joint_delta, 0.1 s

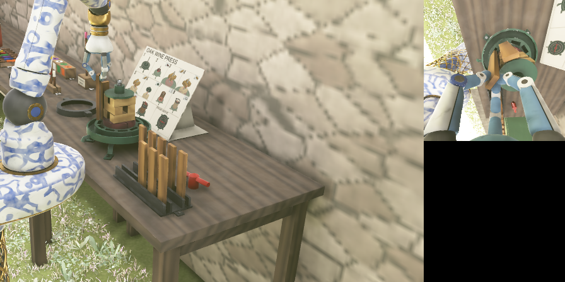R joints -12 16 31 98 -9 69 80, 400 258 253, -1 -1 -100, 82 -57 0, 5, tips 0 -15 145, 4 7 142, -6 7 143. Torso joints 537. Base. Camera -350 -1331 764, 58 72 -39, 80 -60 8

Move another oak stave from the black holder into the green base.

R499505499498498493502525t500530479i473480471m529480471 B500500500
